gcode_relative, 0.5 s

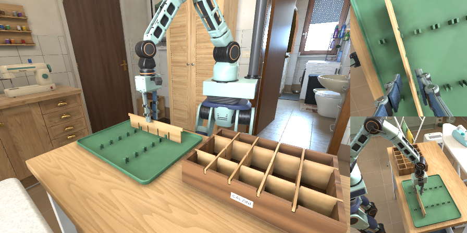R 435 -230 91, 0 0 -100, 98 -19 0, 30. Base. Camera 1035 201 364, -83 -43 -36, -45 89 -4

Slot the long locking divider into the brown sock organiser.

G91 G1 X0.4 Y0.1 Z-13.3 A0.1 B0.2 C0.0 S30.0
